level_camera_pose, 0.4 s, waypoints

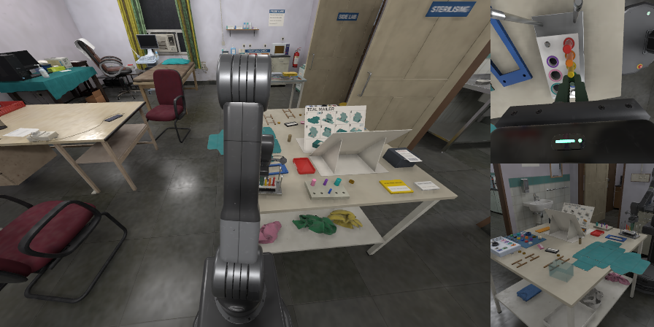R 82 597 570, 0 100 0, -6 0 -100, 8. Base. Head -4 40. Camera 674, 0 64 76, 100 0 0
R521649392500600500494500400008 B500500500 E500500

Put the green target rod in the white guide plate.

R521649392500600500494500400022 E501500
